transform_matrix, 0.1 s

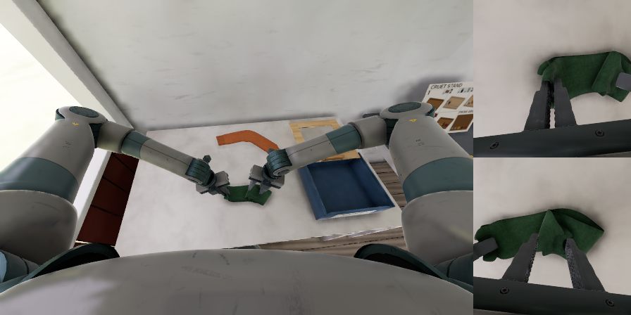R 411 -88 65, 5 20 -98, -24 -95 -20, 46. L 403 53 40, 7 -32 -95, 20 -93 32, 7. Base. Head 0 56. Camera 124 1 757, 56 0 -83, 0 -100 0
right matrix: 0.969 -0.241 0.047 0.411 -0.245 -0.949 0.199 -0.088 -0.004 -0.204 -0.979 0.065; gripper: 0.046
left matrix: 0.978 0.197 0.071 0.403 0.209 -0.925 -0.316 0.053 0.004 0.324 -0.946 0.040; gripper: 0.007
base: 0.000 0.000 0.000
head: 0.001 0.978

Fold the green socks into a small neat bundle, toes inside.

right matrix: 0.958 -0.285 0.037 0.403 -0.287 -0.942 0.171 -0.141 -0.014 -0.175 -0.985 0.100; gripper: 0.053
left matrix: 0.985 0.167 0.052 0.408 0.175 -0.950 -0.260 0.036 0.006 0.265 -0.964 0.064
